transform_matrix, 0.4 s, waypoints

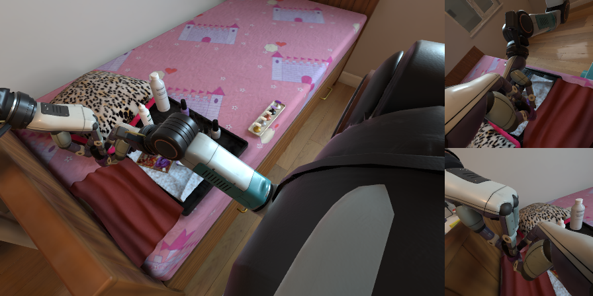R 514 -114 191, 36 72 -60, 88 -47 -3, 1, tips 8 34 121, 16 66 123, 7 33 70, -8 29 64, -17 31 56. L 516 -105 226, 0 1 -100, 40 92 1, 0, tips 15 -32 122, 26 -60 122, 4 -33 115, -8 -29 64, -17 -31 57. Camera 117 -58 614, 36 -47 -81, -79 -61 0
right matrix: 0.302 0.881 0.364 0.514 0.515 -0.472 0.715 -0.114 0.802 -0.028 -0.596 0.191; gripper: 0.001; thumb: 0.008 0.034 0.121; index: 0.016 0.066 0.123; middle: 0.007 0.033 0.070; ring: -0.008 0.029 0.064; little: -0.017 0.031 0.056
left matrix: -0.916 0.400 0.004 0.516 0.400 0.916 0.007 -0.105 -0.001 0.008 -1.000 0.226; gripper: 0.000; thumb: 0.015 -0.032 0.122; index: 0.026 -0.060 0.122; middle: 0.004 -0.033 0.115; ring: -0.008 -0.029 0.064; little: -0.017 -0.031 0.057

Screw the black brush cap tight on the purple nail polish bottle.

right matrix: 0.298 0.882 0.364 0.513 0.515 -0.470 0.717 -0.112 0.804 -0.027 -0.594 0.192; gripper: 0.000; thumb: 0.020 0.070 0.101; index: 0.023 0.026 0.105; ring: -0.008 0.029 0.063; little: -0.017 0.031 0.057
left matrix: -0.919 0.395 0.006 0.516 0.395 0.919 0.003 -0.106 -0.005 0.005 -1.000 0.225; thumb: 0.020 -0.070 0.102; index: 0.018 -0.029 0.108; middle: 0.004 -0.032 0.114; ring: -0.008 -0.029 0.063
